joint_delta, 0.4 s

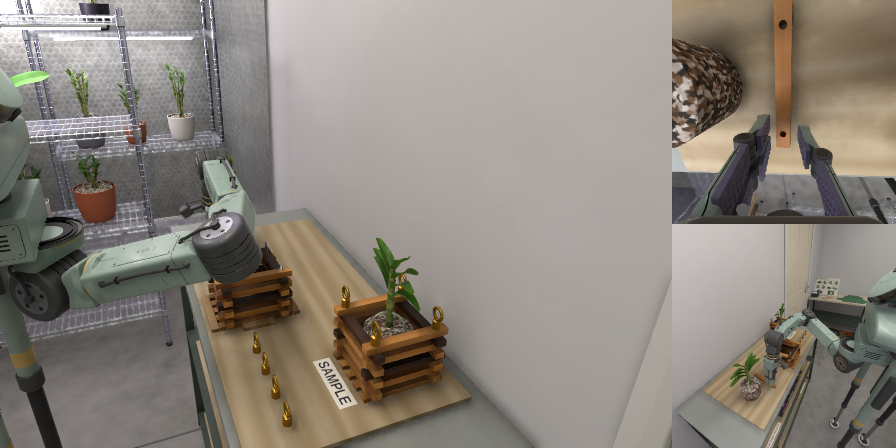R joints 37 105 -74 123 110 -84 97, 567 218 876, 2 17 -99, -13 -98 -17, 30. Torso joints 556. Base. Camera 396 -921 1454, 37 84 -41, 92 -39 2

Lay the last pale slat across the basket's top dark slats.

R494488478510477514508500 B500500500
